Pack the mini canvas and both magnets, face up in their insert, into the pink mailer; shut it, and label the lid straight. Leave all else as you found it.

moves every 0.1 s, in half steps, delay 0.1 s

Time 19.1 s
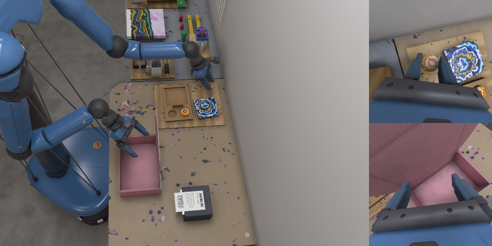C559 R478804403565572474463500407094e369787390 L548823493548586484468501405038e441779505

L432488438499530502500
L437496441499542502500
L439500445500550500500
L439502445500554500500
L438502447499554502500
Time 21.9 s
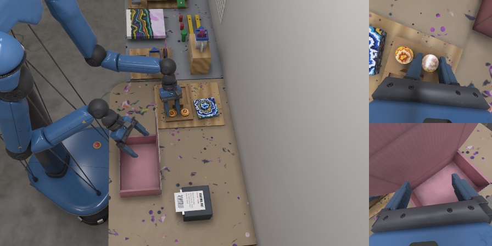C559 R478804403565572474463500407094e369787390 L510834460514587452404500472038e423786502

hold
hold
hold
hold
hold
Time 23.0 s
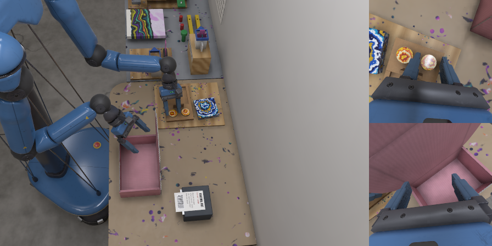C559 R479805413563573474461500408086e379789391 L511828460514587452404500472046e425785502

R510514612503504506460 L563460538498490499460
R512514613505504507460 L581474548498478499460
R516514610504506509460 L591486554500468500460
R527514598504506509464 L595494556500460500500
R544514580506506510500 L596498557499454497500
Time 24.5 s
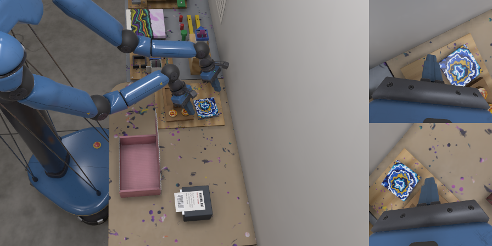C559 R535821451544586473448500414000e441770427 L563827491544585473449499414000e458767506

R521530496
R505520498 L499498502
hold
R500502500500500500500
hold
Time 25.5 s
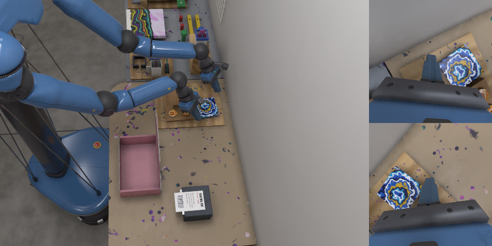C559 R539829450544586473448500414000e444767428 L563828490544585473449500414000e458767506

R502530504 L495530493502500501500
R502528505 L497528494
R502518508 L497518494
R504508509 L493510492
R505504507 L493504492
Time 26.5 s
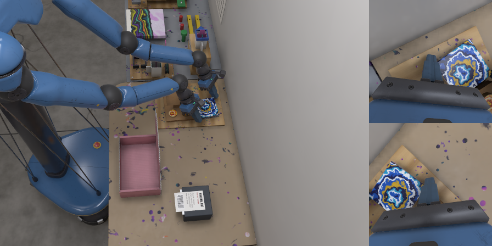C559 R540836453544586473448499415000e448762431 L561836488545586474449501414000e457768505

R502482505 L494482494
R501464507 L493468496
R492450509503500499500 L486456497497502501500
R477448517503502499500 L470454504497504501500
R458454525 L457460510499506502500
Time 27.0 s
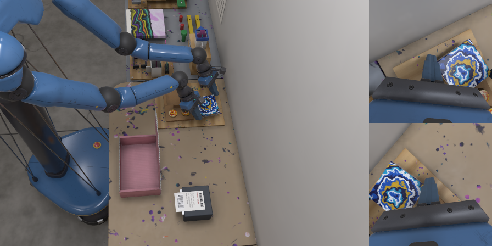C559 R538827454543586472447499415000e444766430 L559827489545586474448501414000e453771505

R443466532501504498500 L443472516499506502500
R434480536501506498500 L434484520497506501500
R430490538501504498500 L430494522497506501500
R427494539503504499500 L428498521499508502500
R427496539503506499500 L427502523498508503500
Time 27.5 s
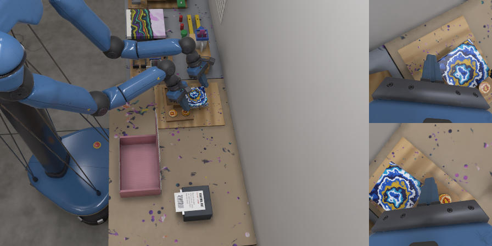C559 R521823461542586470444499417000e431774430 L544822495544585472445502417000e437781508

R430498538503506499500 L428504521498508503500
R437504533503504502500 L435510521500506504500
R447512529505502503500 L444518517501506507500
R464522523506502506500 L460526510502504508500
R482530515508500507500 L476532502506502510500
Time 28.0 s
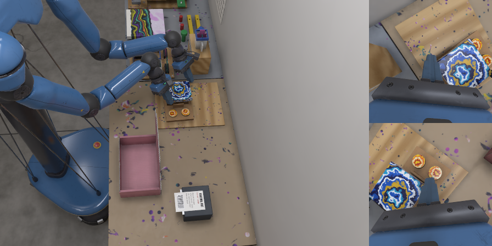C559 R504825469539587470440499420000e424777431 L528825502540587471440501420000e426785510

R497524510508500507500 L489528499504502509500
R502514505 L494518494501502507500
R502504504504498500500 L496508495500500504500
hold
R502494505503500499500
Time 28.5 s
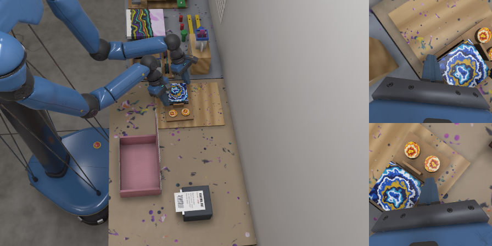C559 R502830470535590473440499420000e424778430 L527830502536590474440501420000e427785509

hold
R504496505 L496502495
hold
hold
R503498506 L496504495
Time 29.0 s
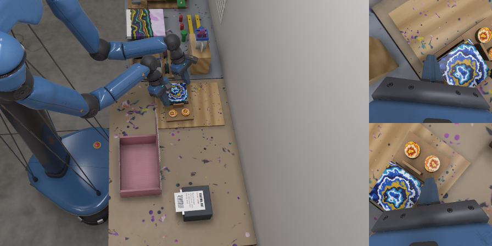C559 R502830470534590473440499420000e424777431 L527830503536590475440501420000e426785509

R503500506501498498500 L495506497
R503502506500498500500 L495510497496500502500
R503504506 L495512497
R506506506 L498512496
R507504504 L498510495
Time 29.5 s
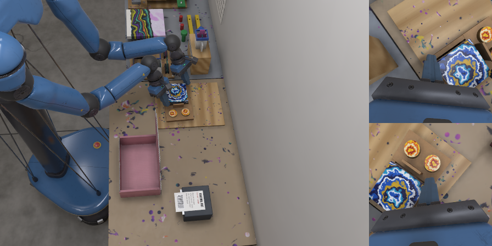C559 R502832470534590472440498420000e425777431 L527832503536590474441500419000e427785510

R506500501501500498500 L498506492
R506500501500500496500 L499504490496502500500
R505502503498498495500 L498506492495502497500
R503502506498498492500 L496506495493500496500
R502502508496500491500 L495506497492500493500
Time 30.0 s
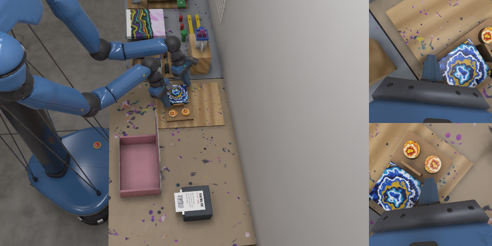C559 R503833470536588470440498420000e425777432 L528834502538588472441500420000e426785510

R502502505496500491500 L493508496494502494500
R502500505 L493506496495502497500
R502500505500498496500
R501498503 L496504495497500501500
R500498500 L498504499
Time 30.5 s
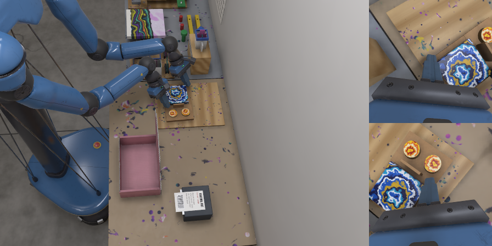C559 R503834470540586467440498420000e424777432 L527834503541586469440500420000e424786510

R498498496 L501504503
R496498495 L503504506
R497500494 L505504507
R498500496
hold
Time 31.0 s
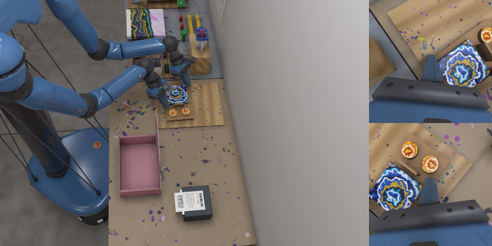C559 R502834469541586468440499420000e422778431 L528834503541585468440499420000e425785510

hold
R500492500 L501492503
R500482500500500500526 L501478503
R504468500500496500500 L498450503
R509456500500488500500 L493426505499498497530
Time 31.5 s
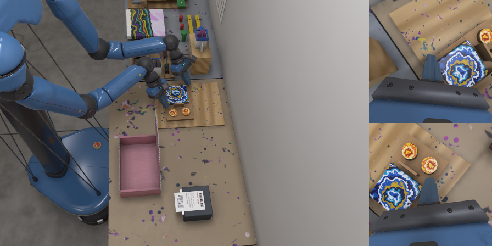C559 R502831469541586469441499419000e422778430 L528831504541586468440499420000e425785511

R518462501500474500500 L479418513498494495500
R526474503501460498500 L463418520495492493500
R534484505501450498500 L448422528493490489500
R536492505501444498500 L439428534492486486500
R536496505501444498500 L441436535492486486500
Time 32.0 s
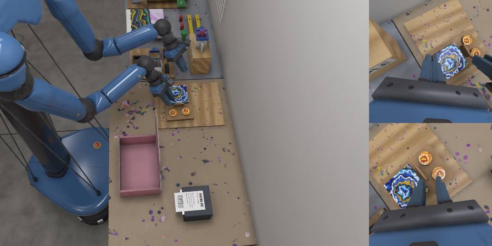C559 R510823470550586488477500403026e421781425 L517807511551580469448500415025e414788511

R534498505499446497500 L448444530493488487500
R529502505501456498500 L463460520496492491500
R520508505501468498500 L478478511496496495500
R511512501501482498500 L493490505
R504510500500492500500 L498498503
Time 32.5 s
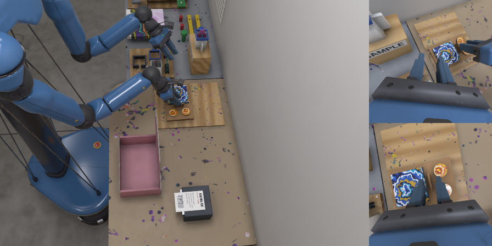C559 R517824471552585507513500401026e421782420 L508797516559574469454500411030e406789510

R500504500500498500500
hold
hold
hold
R500506500
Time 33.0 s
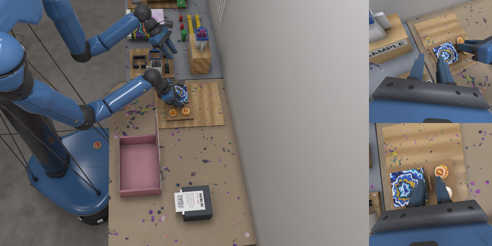C559 R517825471552585508514500401026e421782420 L508797516559574469454500411030e406789510

R501512503
R501518503
R501524503
R501520503500502500500
R502512501
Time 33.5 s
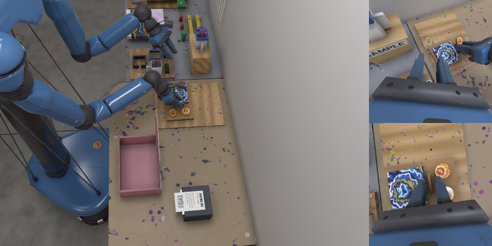C559 R517830472552585507514500401026e422782421 L508797516559574469454500411030e406789510

R500504500
hold
R500500500500500500474
hold
hold
hold
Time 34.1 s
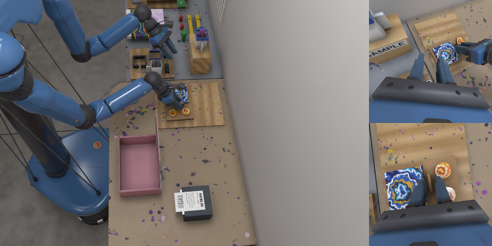C559 R517831472552585507513500401018e422782421 L508797516559574469454500411030e406789510

hold
hold
hold
hold
R500492500
R497484501
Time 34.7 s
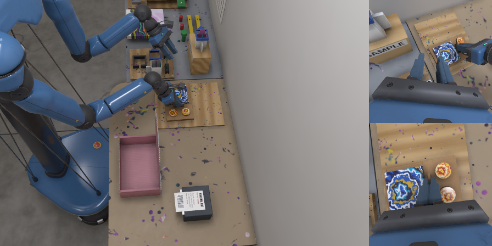C559 R517831472552585507513500401005e422782421 L508797516559574469454500411030e406789510

R491472500
R480462495
R458462490
R436468487500502500500
R420478482500508500500
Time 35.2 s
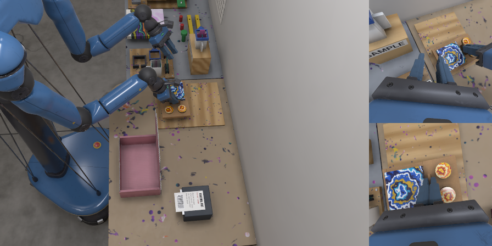C559 R508822470552585507513500401005e415785417 L508797516559574469454500411030e406789510

R411488479500512500500
R406496479500514500500
R406500479500516500500
R411500479500516500500
R417500480500514500500
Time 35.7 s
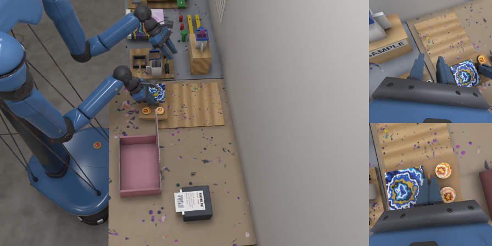C559 R483820465553585500500500400005e399789407 L508797516559574469454500411030e406789510

R439502486499510502500
R465502492499506502500
R485500498500504500500
R496500500
hold
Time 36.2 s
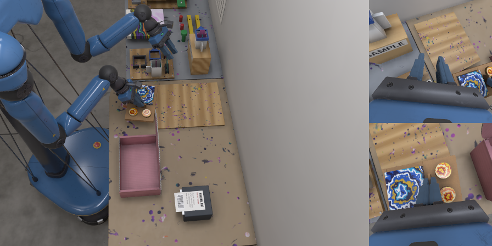C559 R474820463553585497494500400005e395790403 L508797516559574469454500411030e406789510

hold
R500498500
R500488500e500490500 L500490500e498490499
R500472500e500474500 L500474500e498474499
R500458500e500462500 L500458500e500462500
R498450499e500458500 L498450499e502458501
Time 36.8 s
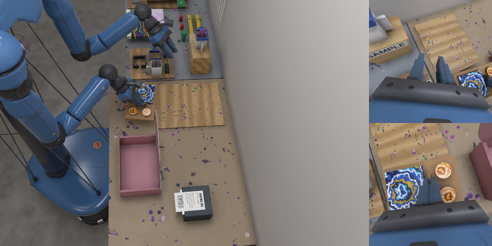C559 R474816463553585497494500400005e395785404 L508793516559574469454500411030e407784510

R498450499e502458501 L498448499e502458501
R500454500e502460501 L500454500e502460501
R500458500e500460500 L500460500e498460499
R500470500e498460496 L500472500e492460498
Re498474496 L500488500e492474498
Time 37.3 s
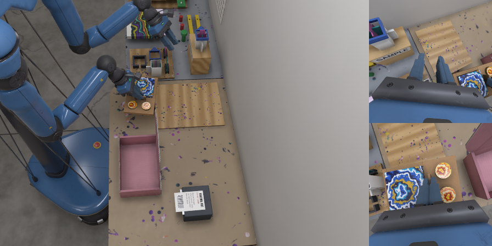C559 R474804463553585497494500400005e395773404 L508780516559574469454500411030e407773510

hold
hold
hold
hold
hold
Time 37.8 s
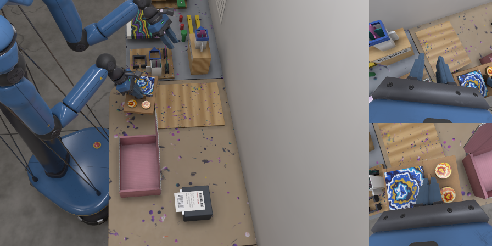C559 R474803462553585497494500400005e395772403 L508780516559574469454500411030e406772510

B498497501
B495492503
B491485505
R496496495 B487479507
B483474509
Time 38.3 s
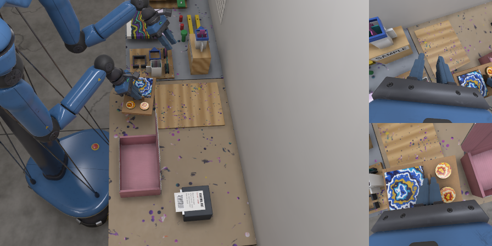C559 R470803459553585497495499400005e392772398 L504780513559574469455499411030e401772504

B480469511
B478465512
B476462513
B475460515
B474457516
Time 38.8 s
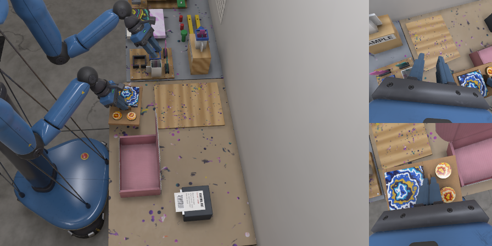C559 R456803444553585500500500400005e381772380 L487780499561574473459500409030e385772486

B473456515
B472455515
B472456515
B473457515
B475460514
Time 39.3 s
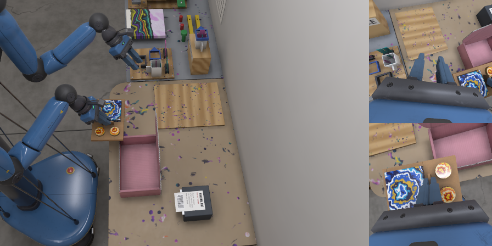C559 R440803424553585503506500400005e369772356 L467780481563574476465500406030e367772463

B477462514
B479466512
B481470511
B484475509
B488480507
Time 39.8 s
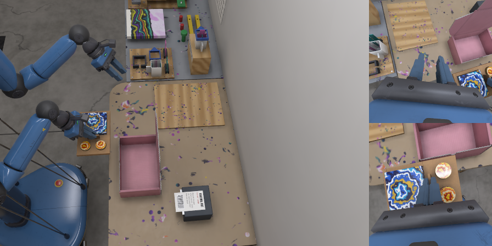C559 R429803409553585506511500401005e361772338 L453780468564574479469500405030e354772445

B491486505
B495492503
L502502504500500500500
hold
hold
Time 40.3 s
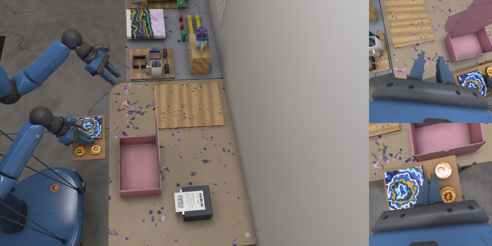C559 R427803406553585506512500401005e359772334 L451780465564574480470500405030e351772441

hold
hold
hold
hold
hold
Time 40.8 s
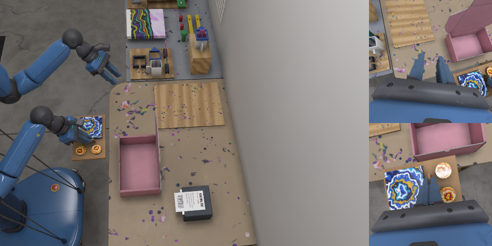C559 R426803406553585506512500401005e359772334 L451780465564574480470500405030e351772441

hold
R511500497 L504502500505508498500
R525502489 L509502496514522496500
R549504479 L518504492528542491500
R570508470 L527508490542560487500
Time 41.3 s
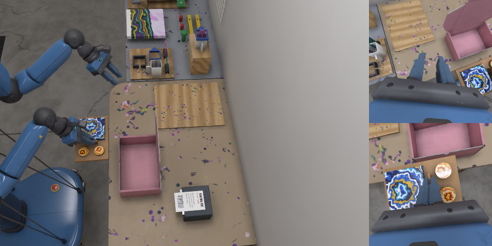C559 R432804404553585506512500401005e360772335 L453780464563574478454512412030e354771442

R582510464 L534510489549572486500
R587510464501502498500 L536510488551578483500
R590508463 L534510489550580480500
R590508463 L534510489550580480500
R589508465 L532510488546576480500
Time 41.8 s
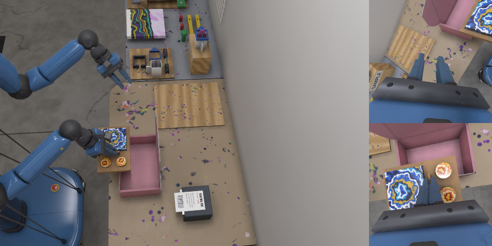C559 R457807394553585506511500401005e367771338 L463783461556577470417552480030e364769446

R584510465 L527510490540568481500
R573514472 L520506493528550486500
R557516484 L512502495517530491500
R536512493 L503500499507514495500
R517508498
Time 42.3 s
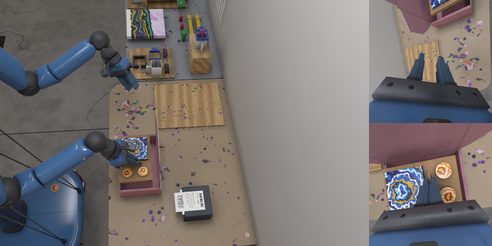C559 R475811387553585506511500401005e376769341 L468785459552578466425561526030e369768448

hold
L498498499
hold
hold
R502506501 L504502498505508498500
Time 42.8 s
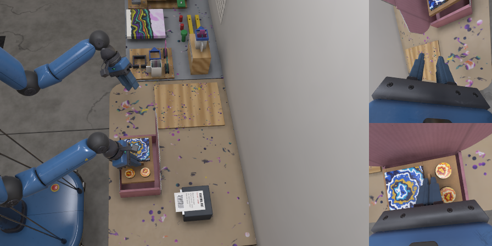C559 R476812387553584506511500401005e377769342 L467785459552578466426561527030e369768448

R504514500 L508502498510520494500
R505528498 L516504495520540489500
R505542498500502500500 L524508490529558482500
R507552499 L530510487533570478500
R506554501 L532510488535578474500
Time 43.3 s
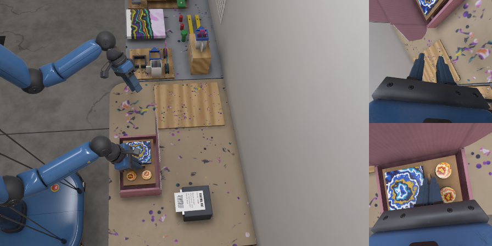C559 R477821387553585505510500400005e378769342 L473787457547579461454559566030e376765450

R503548499 L532508488535582474500
R501540498 L532508488534580473500
R500528500 L530510487530582471500
R500518500 L529510485528584470500
R498510499 L527508481524584470500
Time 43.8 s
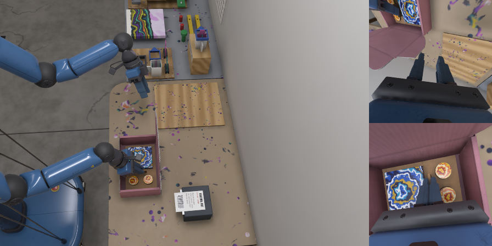C559 R478832387553585505510500400005e379768343 L482790453534581453533536587030e389759453

R500504500500500500515 L524510477519584470500
L522510473518584469500
L518510471515584469500
L518510473509580473500
L517508475504572477500
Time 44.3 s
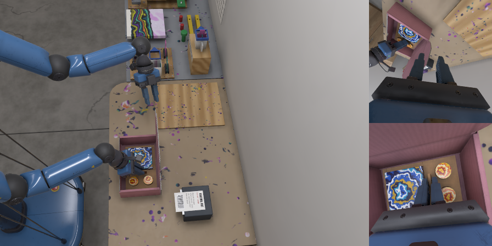C559 R478832387553585505510500400020e380768343 L488793446515581444593508537030e403748455

L511504481502552485500
L505502491500530491500
L500500496
L498498499500502500500
hold
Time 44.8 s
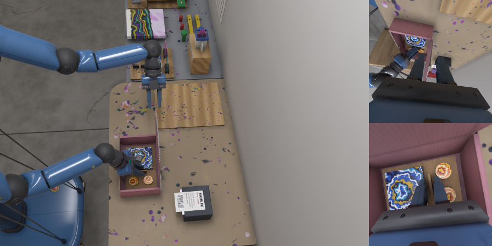C559 R478832387553585505510500400020e380768343 L489794443506581441599500510030e409742455

hold
R498488499
R497474498503502502510
R493452496512510502500
R489432487523522504500
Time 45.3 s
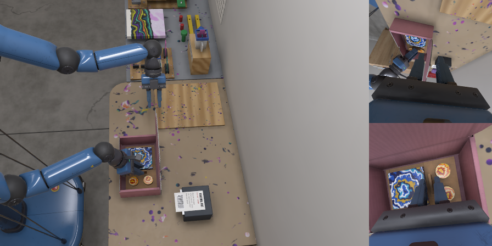C559 R477826387553585507506504400028e378769342 L489794443506581441599501510030e409741455

R497428461535538511500
R510434437545552518500
R525442420549560523500 L501500498
R535448410550562526500
R539450407549560528500
